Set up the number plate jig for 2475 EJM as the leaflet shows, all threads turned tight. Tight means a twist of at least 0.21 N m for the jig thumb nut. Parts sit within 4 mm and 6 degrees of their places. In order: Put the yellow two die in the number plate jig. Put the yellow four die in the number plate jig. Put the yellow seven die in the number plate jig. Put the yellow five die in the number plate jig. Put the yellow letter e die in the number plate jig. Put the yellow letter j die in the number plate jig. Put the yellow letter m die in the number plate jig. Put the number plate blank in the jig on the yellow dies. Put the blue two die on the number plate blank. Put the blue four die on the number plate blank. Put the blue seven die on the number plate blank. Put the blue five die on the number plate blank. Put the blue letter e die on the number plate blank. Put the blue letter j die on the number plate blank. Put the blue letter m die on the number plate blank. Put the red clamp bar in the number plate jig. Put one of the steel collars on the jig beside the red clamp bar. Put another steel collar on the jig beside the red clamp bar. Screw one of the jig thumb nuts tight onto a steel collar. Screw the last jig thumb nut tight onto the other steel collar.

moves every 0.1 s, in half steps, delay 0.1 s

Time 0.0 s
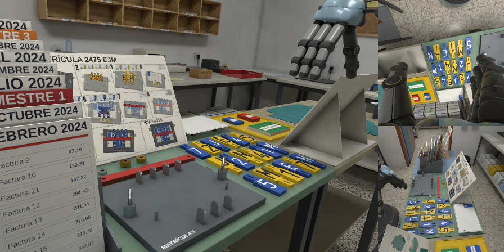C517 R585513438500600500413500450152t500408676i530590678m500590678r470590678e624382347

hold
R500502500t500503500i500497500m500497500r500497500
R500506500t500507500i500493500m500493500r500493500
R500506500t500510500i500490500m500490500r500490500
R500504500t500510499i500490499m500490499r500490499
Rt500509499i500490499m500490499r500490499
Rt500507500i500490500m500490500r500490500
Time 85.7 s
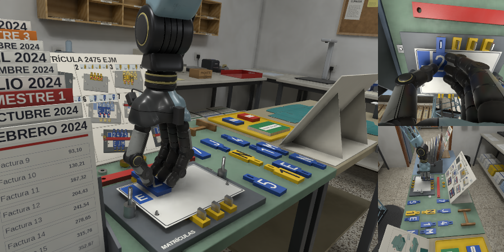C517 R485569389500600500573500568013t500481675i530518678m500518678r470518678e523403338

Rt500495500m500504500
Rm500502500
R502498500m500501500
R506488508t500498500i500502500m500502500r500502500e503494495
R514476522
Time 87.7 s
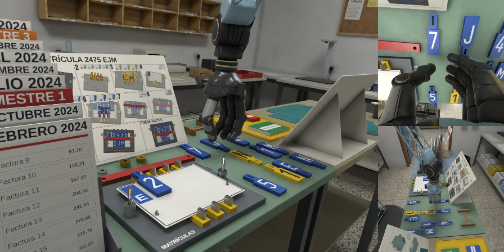C517 R527565460500600499572500569023t500476676i530522678m500523678r470523678e544411380

R560502598
R560502596502500500500
R558502595
R553506590
R547510581
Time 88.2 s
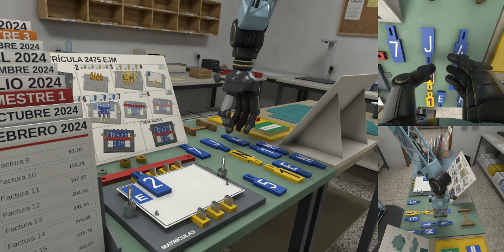C517 R542566484500600500572500569023t500476676i530522678m500523678r470523678e553421395

R536516559
R522518538502498500500
R511514517
hold
hold
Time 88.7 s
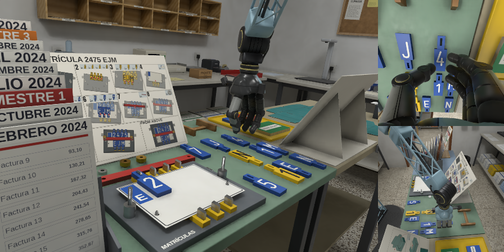C517 R546569491500600500572500570024t500476676i530522678m500523678r470523678e556427401

hold
R500512500
R498522500502500500500
R498530500
R500526500
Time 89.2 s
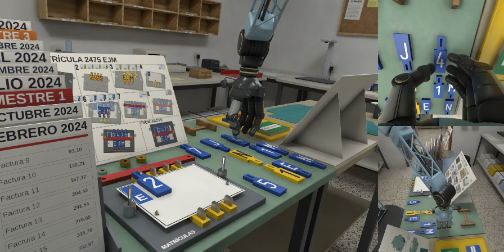C517 R546572491500600501572500570024t500476676i530522678m500523678r470523678e556429402

R502520500
R500514500t500501500i500499500m500498500r500499500
R500510500t500505500i500495500m500495500r500496500
R500508498
Rt500505500i500495500m500495500r500496500
